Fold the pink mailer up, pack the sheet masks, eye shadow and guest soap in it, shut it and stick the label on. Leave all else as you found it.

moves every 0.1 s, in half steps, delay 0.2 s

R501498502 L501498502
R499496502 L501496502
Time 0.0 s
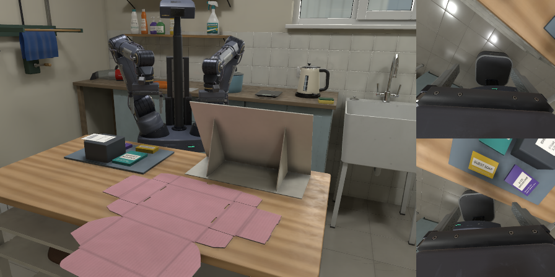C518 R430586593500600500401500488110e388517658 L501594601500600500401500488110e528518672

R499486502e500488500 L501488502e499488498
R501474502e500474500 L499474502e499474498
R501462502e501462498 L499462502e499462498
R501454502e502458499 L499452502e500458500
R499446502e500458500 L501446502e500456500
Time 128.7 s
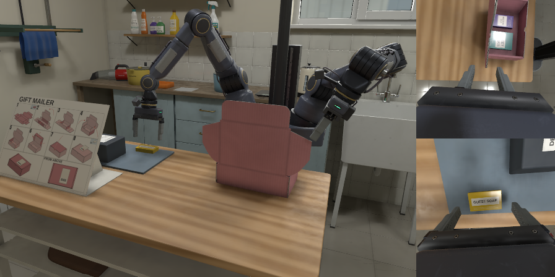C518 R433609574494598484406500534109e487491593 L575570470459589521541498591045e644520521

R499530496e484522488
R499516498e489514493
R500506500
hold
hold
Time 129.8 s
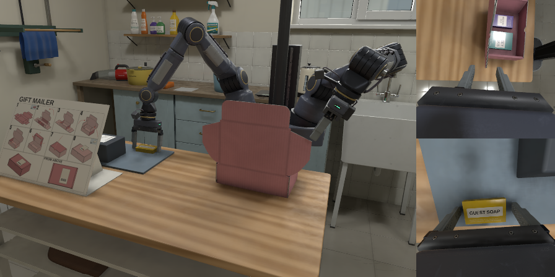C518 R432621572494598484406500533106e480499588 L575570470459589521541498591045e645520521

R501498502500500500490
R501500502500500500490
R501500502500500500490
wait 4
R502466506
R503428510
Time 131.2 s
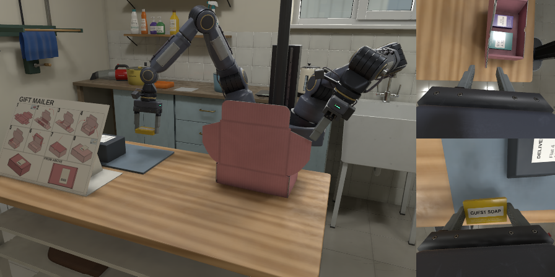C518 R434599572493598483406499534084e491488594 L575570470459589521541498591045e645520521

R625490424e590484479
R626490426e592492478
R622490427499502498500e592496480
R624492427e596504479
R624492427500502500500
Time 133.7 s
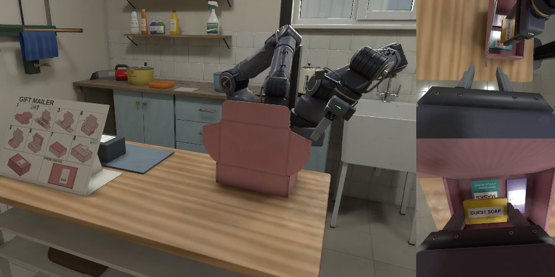C518 R549600502493598484409500541084e573507580 L575570470459589521541498591045e644520521

hold
R498526501
R498556501
R499570502
R499566502e505538475
R499554502
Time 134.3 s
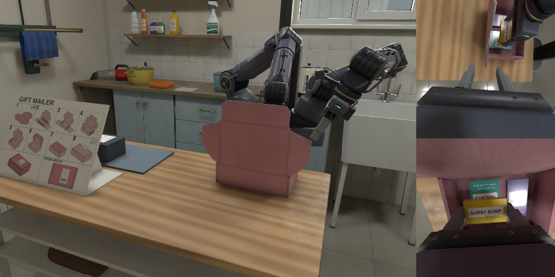C518 R549606502492598484409500541084e573509577 L575570470459589521541498591045e644520521

R501540502
R501524502
R499516502500500500511
hold
hold
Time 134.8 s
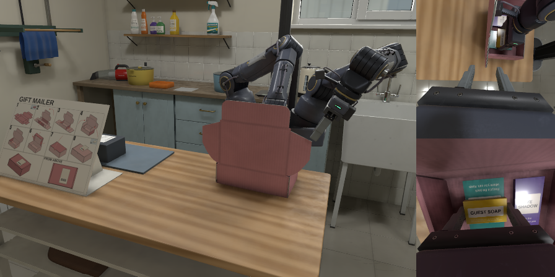C518 R549619502492598484409500541084e574516573 L575570470459589521541498591045e644520521

hold
hold
R499498504
hold
hold
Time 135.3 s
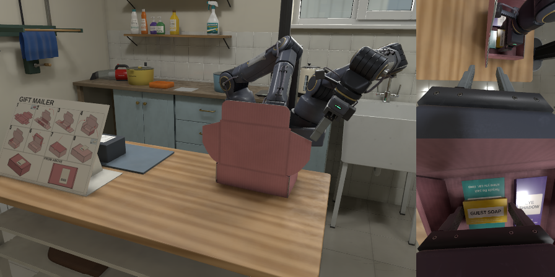C518 R549620502492598484409500541095e573517573 L575570469459589521541498591045e644520521

hold
R494450508500476500500
R486404517502450499460
R476382524502438499460e448408537
R465398528502440501460
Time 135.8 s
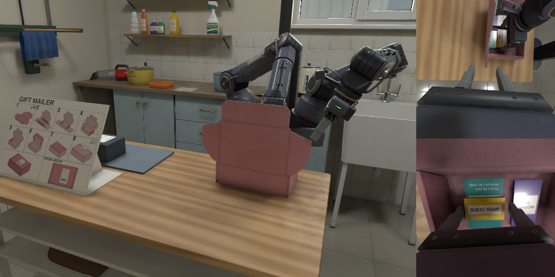C518 R549614503494598483405500530095e572514574 L575570469459589521541498591045e644520521

R441418533502440501500
R414434541502440499460
R401444547502440499466
R403448546502440501500e407452524
R405448544502440501500e414462526
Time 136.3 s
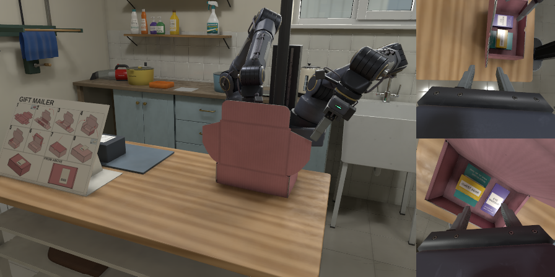C518 R533591512504599484403500475057e554491583 L575570470459589521541498591045e644520521

R405446544502440501500e416470528
R401446545502440501500e415476530
R403444538502438501500e422484524
R413442502502438499500e434504495
R428444457502444499500e452526458
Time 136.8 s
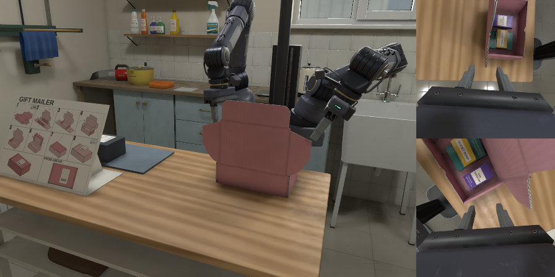C518 R508577523510599490431500428045e530480591 L575570470459589521541498591045e645520521

R456470419502464501500
R485500404
R500510433500496500500
R503506476
hold
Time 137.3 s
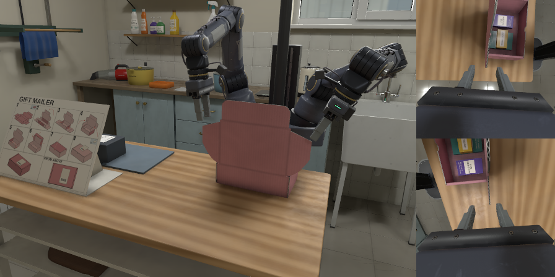C518 R495569507513599496459502409045e518488581 L575570469459589521541498591045e645520521

hold
hold
hold
hold
R501500502
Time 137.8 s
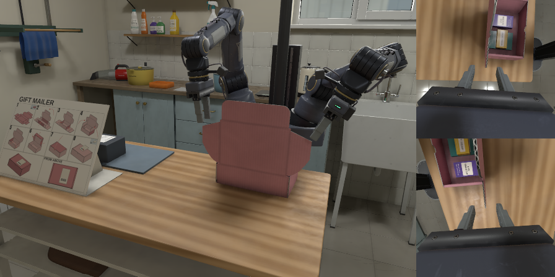C518 R495570506513599496459501409045e518490578 L575570470459589521541498591045e645520522

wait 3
R502522501 L491520511498500501500
R507546502500500500460 L482538516498500501460
R509550501500500500460 L482542516498500501460
R504534501500500500460 L485530511498500501460
R501518504 L492516507
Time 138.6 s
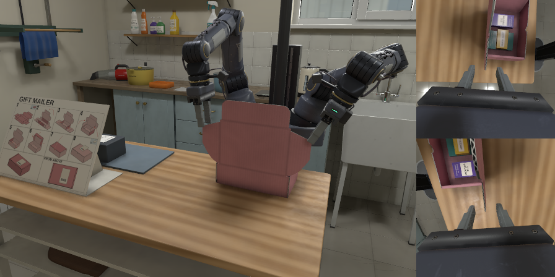C518 R496575506513599496459501409045e518491577 L573574471459589520541498591045e645521521

hold
R501498502498500501465 L501498504500500500467
L501498504
hold
L499498502
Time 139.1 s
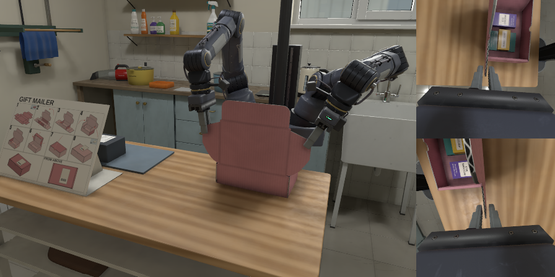C518 R497580506513599496459501409007e518492576 L571579472459589520541499591004e646522521

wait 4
R499498504 L499496504
L502496506
hold
hold
R497498503 L499498502
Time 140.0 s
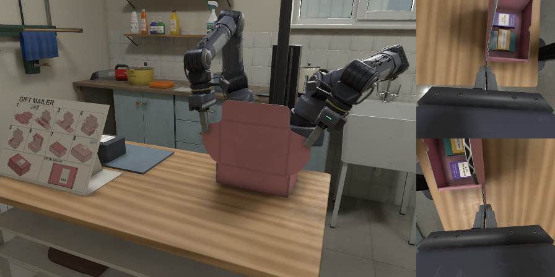C518 R497580506513599495459501409002e518492576 L572578472459589519541499591002e646521521

R497498505500504500500 L499498504500496500500
R501498510500520500500 L502498512500480500500
R507498517500540500500e524490509 L506496519500460500500
R513498523498562501500e539482517 L502496529498438501500
R516498524496578501500e548480521 L497498532496424501500
R515500516494586502500e554484519 L483498534496414501500
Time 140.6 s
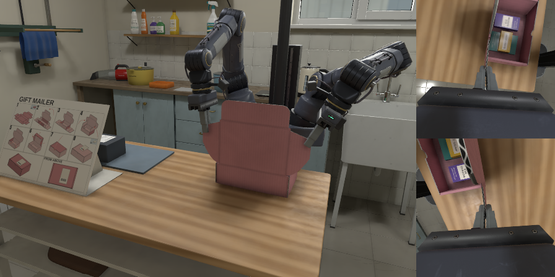C518 R498580507512599494446501416002e520490577 L572579474456589513527499596002e650518525

R511500509492590502500e558494512 L470500530495410504500
R505502496492584500500e557504501 L458502521495416506500
R500502487492578500500 L452502513495424506500
R497502482492568500500 L447502506495432506500
R492504480489564499500 L444504501494436508500
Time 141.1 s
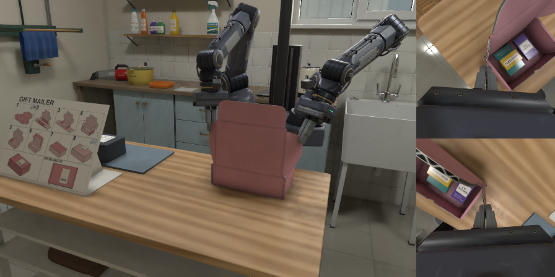C518 R501580511503599483405498468002e534487582 L568579481457588479461503592002e648496540

R489506478487558500500 L443506499493442511500e400474510
R486508475484554501500 L442508495491446511500
R477512474478546503500 L440512489486454515500
R469516474472536504500 L440516487480464517500
R469518480471520507500 L453518489476480516500e408504514
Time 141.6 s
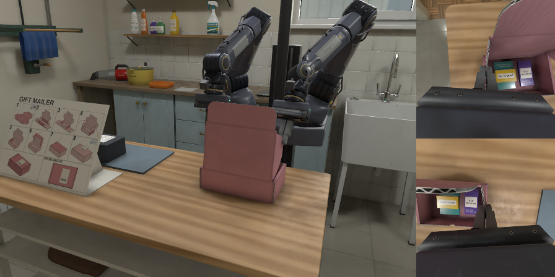C518 R499581504490596475405498531002e544491578 L553580481472582450414501550002e623486545

R473520487472508511500 L469522493475492514500
R475522495472502513500 L475522495474498512500
R478522496472500513500 L480524496474500512500e490538453
R480524498476498511500e439484504 L482524497476502511500e500546446
R482528501478498511500e406484506 L484524496476502511500e496550447
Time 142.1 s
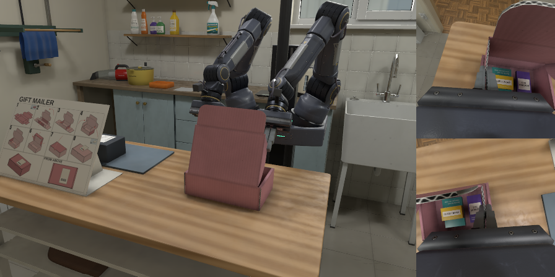C518 R492586499478586454412502547002e543491579 L542585478472565429407498535002e603488546

R482530503478498511500e366488512 L485524498476502511500e485552452
R483530505477498513500e352506508 L485526500474502510500
R485528505475498514500e378526498 L488528502472502511500
R490528503472498513500 L492528502472500513500
R498518501481498508500 L499518502481500508500
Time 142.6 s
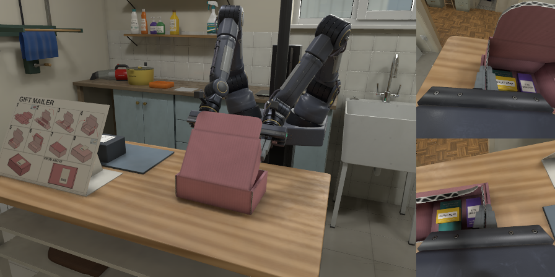C518 R487592499469570435411502545003e515488582 L538592477465543417408497538002e600500533

hold
hold
hold
hold
hold
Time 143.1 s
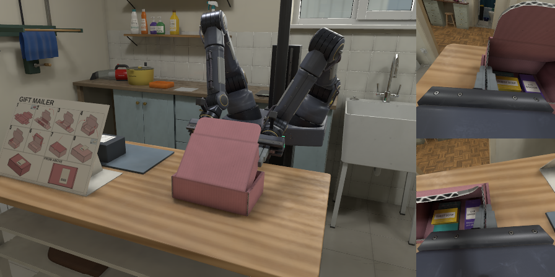C518 R486596499466558426410502543002e503493580 L537596477462529412408498539002e596509528

hold
L502500501
hold
hold
R501500502500500500512 L502500501501500502500
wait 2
L502498501
R505490511
R513472536
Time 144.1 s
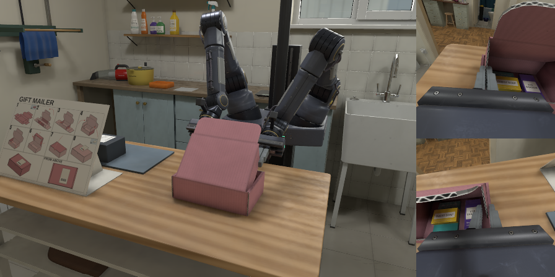C518 R486597499466558426410502543014e503493580 L537596477462529412408498539002e596510528

R507456556506492505540
R476450564518470518540
R452440556530452530532
R453414539536444537500
R475398506536442537500
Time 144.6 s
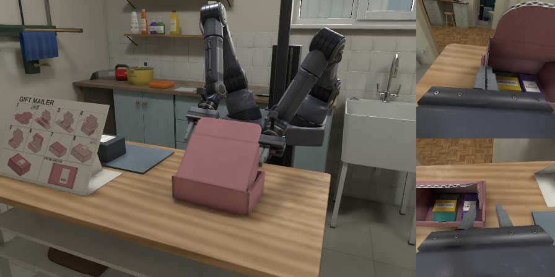C518 R484588510471562427405491530050e502485591 L537596477462529412408498539002e596509528

R498404465536444535500
R512416436536444535500
R527434423536444537500
R544452424536442537500
R576480439536444537500
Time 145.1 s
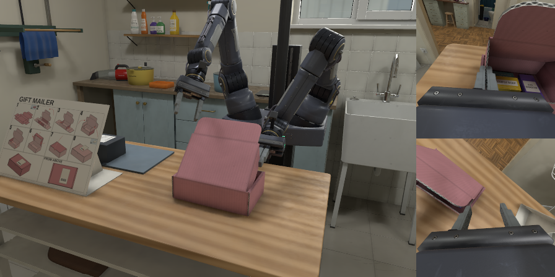C518 R481565504484577438413460472060e512476603 L537596477462529412408498539002e596509528

R600502451536444535500
R609512454536444535500
R594516467530452530500
R560524498515474516500
R528532525
